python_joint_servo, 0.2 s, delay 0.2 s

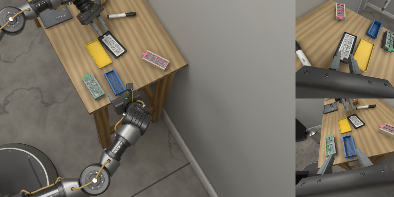R joints 91 14 -77 48 -68 32 -136, 687 -33 928, 2 78 -62, 100 -3 0, 68. L joints 98 18 -121 20 -47 66 -128, 770 272 904, 25 -65 -71, -94 -34 -1, 25. Torso joints 580. Camera 427 -527 2282, 24 28 -93, 86 -50 7
right.servo_j([1.596, 0.250, -1.336, 0.832, -1.192, 0.567, -2.381])
right.gripper.move(0.068)
left.servo_j([1.706, 0.315, -2.104, 0.357, -0.829, 1.154, -2.226])
left.gripper.move(0.025)
torso.move(0.580)

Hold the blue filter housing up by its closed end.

right.servo_j([1.605, 0.190, -1.407, 0.719, -1.169, 0.626, -2.422])
left.servo_j([1.689, 0.293, -2.268, 0.303, -0.599, 1.329, -2.080])
